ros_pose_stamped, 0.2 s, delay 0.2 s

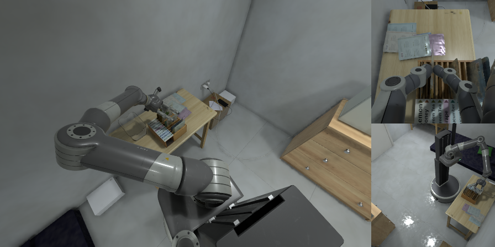R 641 -52 220, 18 -61 -77, -97 -23 -4, 0, tips 0 -13 176, 30 115 165, 0 10 180, -30 117 163. Base. Head -28 55. Camera 4 123 932, 51 -27 -82, -47 -88 0
pose: {position: {x: 0.6414, y: -0.0520, z: 0.2205}, orientation: {x: 0.735, y: -0.587, z: 0.277, w: 0.194}}
gripper: {position: 0.0000}
thumb: {thumb_x: 0.0000, thumb_y: -0.0127, thumb_z: 0.1765}
index: {index_x: 0.0303, index_y: 0.1150, index_z: 0.1651}
middle: {middle_x: 0.0000, middle_y: 0.0096, middle_z: 0.1802}
ring: {ring_x: -0.0303, ring_y: 0.1175, ring_z: 0.1630}
base: {forward: 0.0000, left: 0.0000, turn_left: 0.000}
head: {pan: -0.488, tilt: 0.959}

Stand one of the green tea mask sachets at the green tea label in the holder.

pose: {position: {x: 0.6368, y: -0.0414, z: 0.2114}, orientation: {x: 0.736, y: -0.587, z: 0.278, w: 0.193}}
thumb: {thumb_x: 0.0000, thumb_y: -0.0088, thumb_z: 0.1749}
index: {index_x: 0.0303, index_y: 0.1208, index_z: 0.1609}
middle: {middle_x: 0.0000, middle_y: 0.0020, middle_z: 0.1769}
ring: {ring_x: -0.0303, ring_y: 0.1168, ring_z: 0.1628}
base: {forward: 0.0001, left: 0.0000, turn_left: 0.000}
head: {pan: -0.486, tilt: 0.960}
